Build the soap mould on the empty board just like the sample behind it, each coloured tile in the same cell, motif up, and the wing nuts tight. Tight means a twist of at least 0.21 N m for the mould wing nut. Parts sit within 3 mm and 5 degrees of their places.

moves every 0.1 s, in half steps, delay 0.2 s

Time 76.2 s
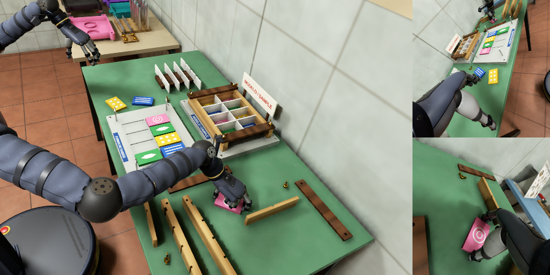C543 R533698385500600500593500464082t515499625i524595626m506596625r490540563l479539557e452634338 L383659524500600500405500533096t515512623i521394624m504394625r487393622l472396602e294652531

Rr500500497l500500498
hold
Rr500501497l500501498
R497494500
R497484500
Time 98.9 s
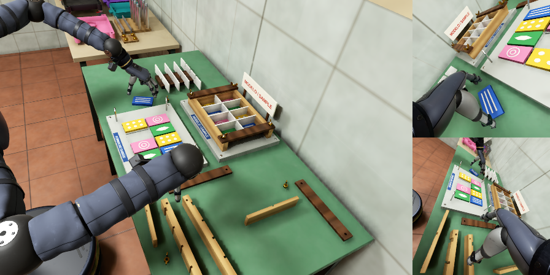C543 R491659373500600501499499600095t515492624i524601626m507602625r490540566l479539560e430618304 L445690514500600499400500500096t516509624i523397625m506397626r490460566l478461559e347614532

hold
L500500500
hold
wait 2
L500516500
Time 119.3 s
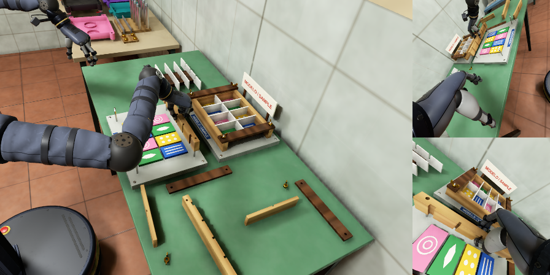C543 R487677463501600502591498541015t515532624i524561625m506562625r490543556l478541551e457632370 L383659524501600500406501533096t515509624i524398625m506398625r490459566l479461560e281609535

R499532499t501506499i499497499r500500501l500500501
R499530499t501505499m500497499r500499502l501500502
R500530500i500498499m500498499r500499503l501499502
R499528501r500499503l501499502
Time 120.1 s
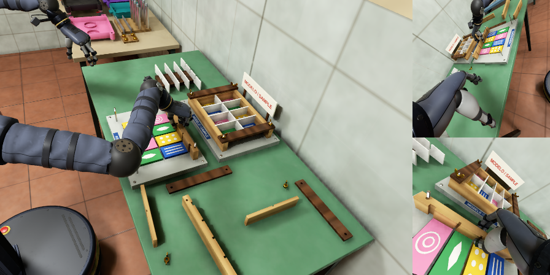C543 R487688463501600502591498541017t515531624i524562625m506562625r490542560l478540554e456637370 L383659524501600500406501533096t515509624i524398625m506398625r490459566l479461560e281609535

Rt500501500r500500499l500500499
Rt500499500i500501500m500501500
Rt500497500i500502500m500502500l500500499
Rt500496500i500503500m500504500
Rt500495500i500504500m500504500
Rt500494500i500507500m500507500r500500502l500500502
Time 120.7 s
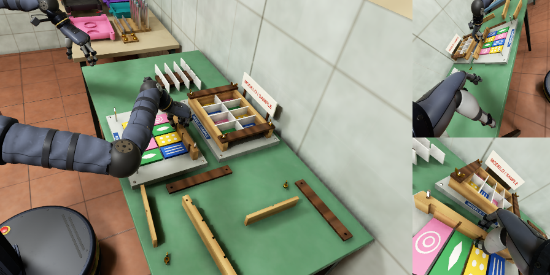C543 R487688463501600502591498541019t515529625i524564625m506564626r490541560l478540554e456637370 L383659524501600500406501533096t515509624i524398625m506398625r490459566l479461560e281609535

Rr500499503l500500503
Rr500498503
Rr500499503
Rl501500502
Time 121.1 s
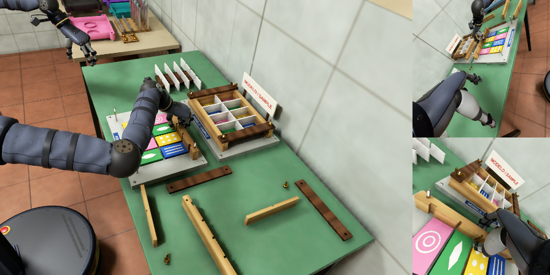C543 R487688463501600502591498541033t515523625i524570625m506571626r490541561l478540556e456637370 L383659524501600500406501533096t515509624i524398625m506398625r490459566l479461560e281609535

Rr500500502
Rr500500502
Rr500501501l500499501
Rr500501501
R500496500
R500474500i499500500e504480501
R501450496
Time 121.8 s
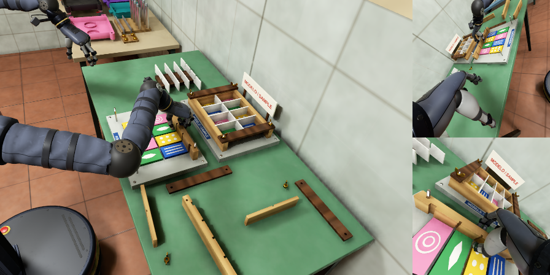C543 R487688463501600502591498541035t515522625i524571626m506572626r490540566l478539559e456637370 L383659524501600500406501533096t515509624i524398625m506398625r490459566l479461560e281609535

R506434473
R513430449t500499500i500501500
R519440425499498501500
R522456410
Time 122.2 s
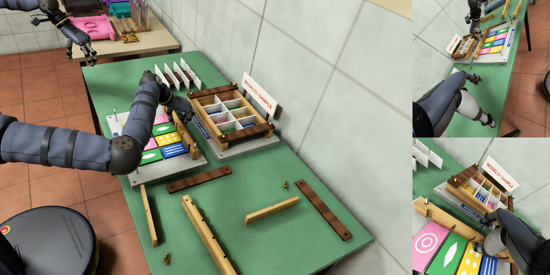C543 R488679460501600502591498541035t515522625i523571626m506572626r490540566l478539559e457632368 L383659524501600500406501533096t515509624i524398625m506398625r490459566l479461560e281609535

R524462405
R524466405499498501500e485478411
R526474403e479476411
R526484400499498501500
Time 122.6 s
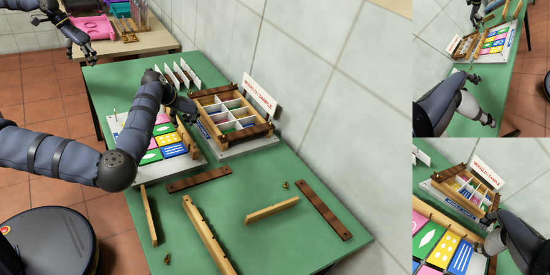C543 R492668442501600501591498542036t515521625i523572626m506572626r490540566l478539559e456628351 L383659524501600500406501533096t515509624i524398625m506398625r490459566l479461560e281609535

R526496400
R526510400500498500500
R526518400
R527522402499498501500
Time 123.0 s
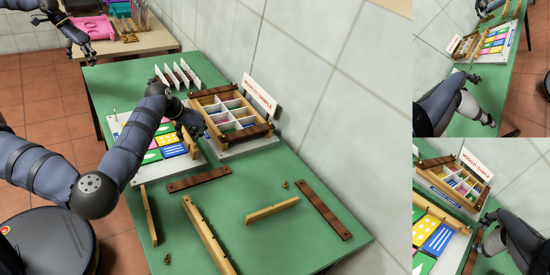C543 R498664420500600501590499543036t515521625i523572626m506572626r490540566l478539559e451624332 L383659524501600500406501533096t515509624i524398625m506398625r490459566l479461560e281608535

R527526402
R526526400500498500500
R524526402
R524524402500498500500
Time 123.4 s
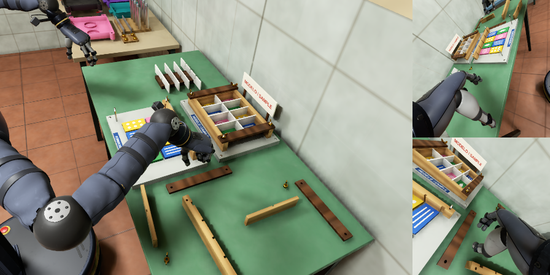C543 R504669398500600500589500545036t515521625i523572626m506572626r490540566l478539559e441623316 L383659524501600500406501533096t515509624i524398625m506398625r490459566l479461560e281608535

R526524403
R527526402497498500500
R526526400
R524524405500498500500
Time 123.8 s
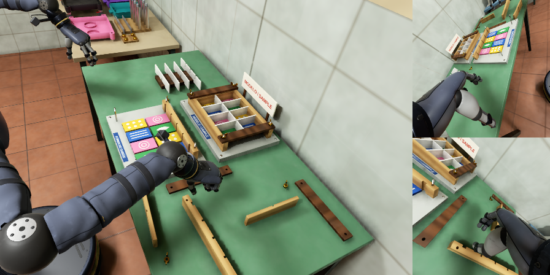C543 R509674376500600501589500546036t515521625i523572626m506572626r490540566l478539559e432620306 L383659524501600500406501533096t515509624i524398625m506398625r490459566l479461560e281608535

R521522417
R517520433
R512516453
R506512473
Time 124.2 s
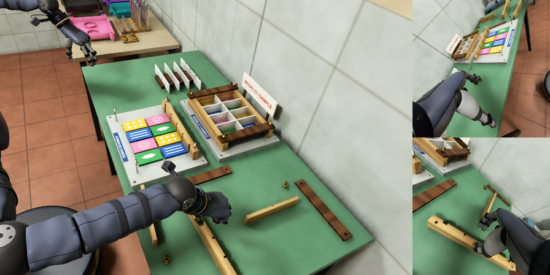C543 R514680355500600500588500548036t515521625i523572626m506572626r490540566l478539559e427618301 L383659524501600500406501533096t515509624i524398625m506398625r490459566l479461560e281608535

R504506487
hold
hold
hold
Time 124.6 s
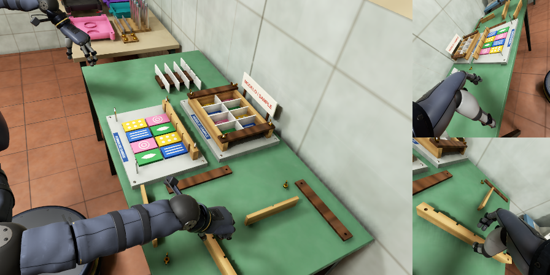C543 R516683348500600500588500548036t515521625i523572626m506572626r490540566l478539559e426618301 L383659524501600500406501533096t515509624i524398625m506398625r490459566l479461560e281608535

hold
R499522501500498500500
R499542501
R500544500
R501536499
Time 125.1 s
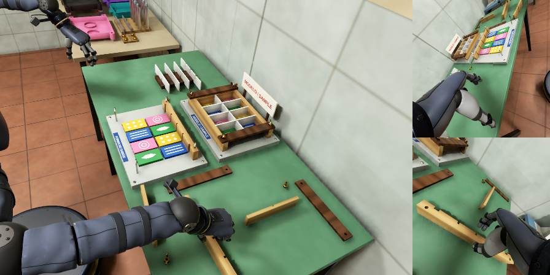C543 R516686348500600500588500548036t515521625i523572626m506572626r490540566l478539559e426618301 L383659524501600500406501533096t515509624i524398625m506398625r490459566l479461560e281608535

R499524499
R500514500
R500506500
hold
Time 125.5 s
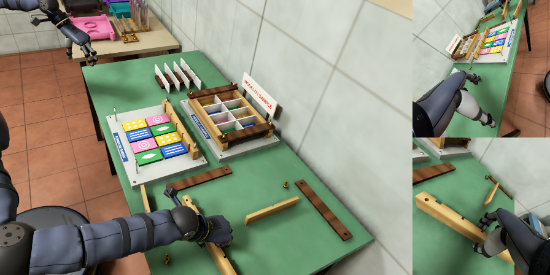C543 R516693348500600500588500548036t515521625i523572626m506572626r490540566l478539559e428619302 L383659524501600500406501533096t515509624i524398625m506398625r490459566l479461560e281608535

hold
Rt500505500i500495500m500495500
Rt500506500m500494500
Rt500506500i500494500m500494500
Rt500505500i500494500m500494500
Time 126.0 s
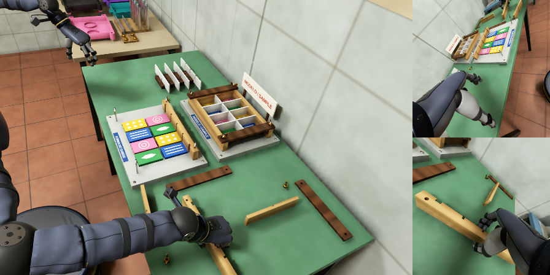C543 R516693348500600500588500548031t515524625i524570626m506569626r490540566l478539559e428620302 L383659524501600500406501533096t515509624i524398625m506398625r490459566l479461560e281608535

Rt500505500i500494500m500494500
Rt500505500i500494500m500494500
Rt500503500i500494500m500499499
Rt500505498i500497499m500497498
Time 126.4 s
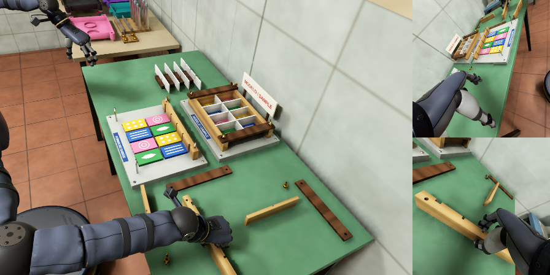C543 R516693348500600500588500548018t515530625i524563626m506563626r490540566l478539559e428619302 L383659524501600500406501533096t515509624i524398625m506398625r490459566l479461560e281608535

Rt501513496i499495498m499494497r500500498l501500498
Rt502519493i498492496m499491496r500500497
Rt502519494l501501497
Rt502519494i499491497m500490496r500500497
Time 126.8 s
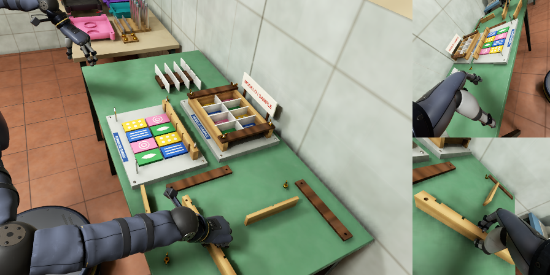C543 R516693348500600500588500548016t515531624i524561626m506561625r490540565l479539558e428619302 L383659524501600500406501533096t515509624i524398625m506398625r490459566l479461560e281608535

Rr500500497l500500498
Rr500500497l500500498
Rr500500497l500500498
R499498501
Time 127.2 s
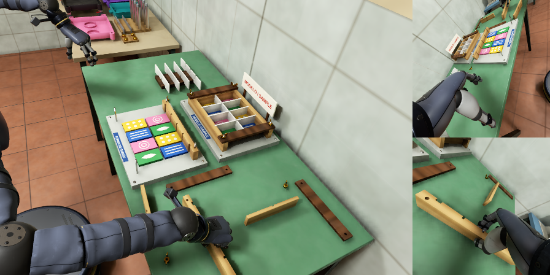C543 R516694348500600500588500548015t515531624i524561625m507561625r490540561l479540555e428620302 L383659524501600500406501533096t515509624i524398625m506398625r490459566l479461560e281608535

R499492501r500501497l500501498
R499482501
R494472506
R489464514r499501499l500501499
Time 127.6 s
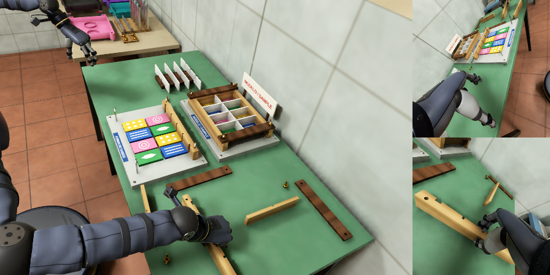C543 R516693348500600500588500548015t515531624i524561625m507561625r491541558l479540553e428619302 L383659524501600500406501533096t515509624i524398625m506398625r490459566l479461560e281608535

R475460529
R462460546
R451460561r500501499l500500499
R441462571499502501500
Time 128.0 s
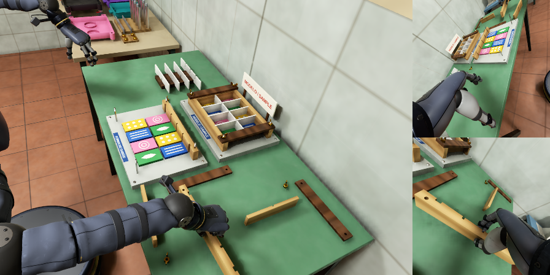C543 R512685353500600500588500548015t515531624i524561625m507561625r490542557l478542552e426618300 L383659524501600500406501533096t515509624i524398625m506398625r490459566l479461560e281608535

R437462578
R437464578
R436468579501502501500
R436470579
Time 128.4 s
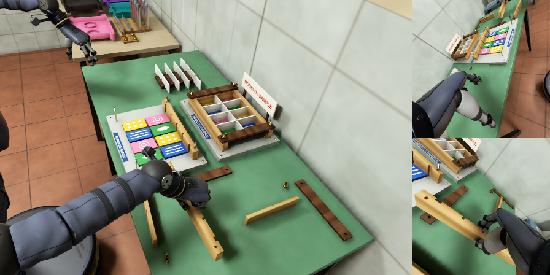C543 R499677369500600499588500548015t515531624i524561625m507561625r490542556l478542551e424616299 L383659524501600500406501533096t515509624i524398625m506398625r490459566l479461560e281608535

R436472579
R436472579500502500500
R436470579
R436470579e548514543
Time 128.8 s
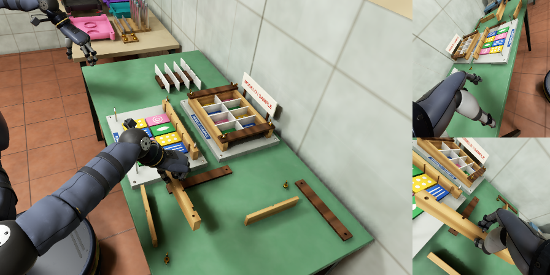C543 R485670386500600500589500546015t515531624i524561625m507561625r490542556l478542551e427617301 L383659524501600500406501533096t515509624i524398625m506398625r490459566l479461560e281608535

R436472579e552508552
R436470579
R436472579499502501500
R434476581
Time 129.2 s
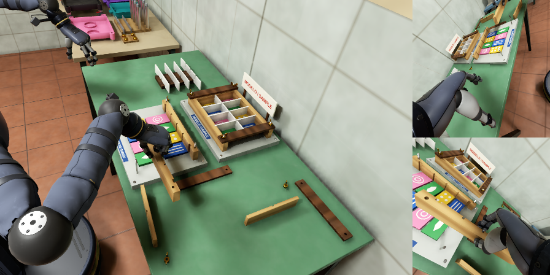C543 R471664404500600500589500546015t515531624i524561625m507561625r490542556l478542551e437621311 L383659524501600500406501533096t515509624i524398625m506398625r490459566l479461560e281608535

R433488582501502501500
R433502582e549510602
R434512581
R435516577
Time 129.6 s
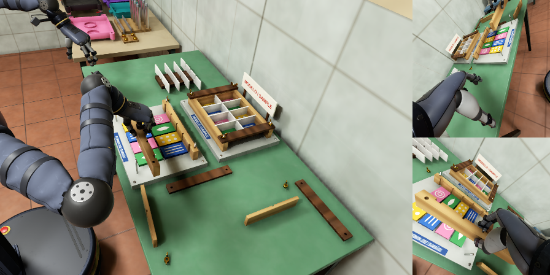C543 R456660422500600500590500544015t515531624i524561625m507561625r490542556l478542551e450624330 L383659524501600500406501533096t515509624i524398625m506398625r490459566l479461560e281608535

R446522565500502500500
R460524548
R475522529
R486518515
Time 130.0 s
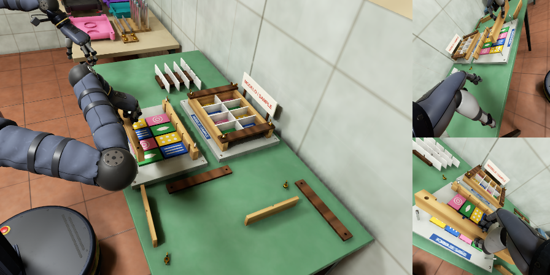C543 R443664438500600500590500543015t515531624i524561625m507561625r490542556l478542551e457627353 L383659524501600500406501533096t515509624i524398625m506398625r490459566l479461560e281609535

R494510506
hold
hold
hold
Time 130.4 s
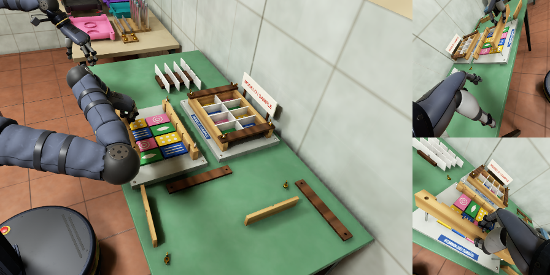C543 R441668441500600500590500543015t515531624i524561625m507561625r490542556l478542551e457630360 L383659524501600500406501533096t515509624i524398625m506398625r490459566l479461560e281609535

hold
R500508497497500500500
R500516497496500499500
R501514499
R503510500i498490497m499491497r500501500
